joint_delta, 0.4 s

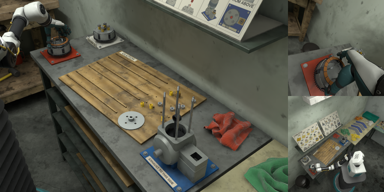R joints 33 -9 67 -24 -65 22, 622 -196 79, 1 -6 -100, 96 -29 2, 96, tips 15 -15 121, 23 114 121, 4 114 123, -15 131 110, -28 101 104. Torso joints 449. Base. Camera -695 -684 759, 79 3 -61, 4 -100 0

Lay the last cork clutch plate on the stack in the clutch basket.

R496500493497511506499t499507502i500501499m500493501l500500500 B500500500
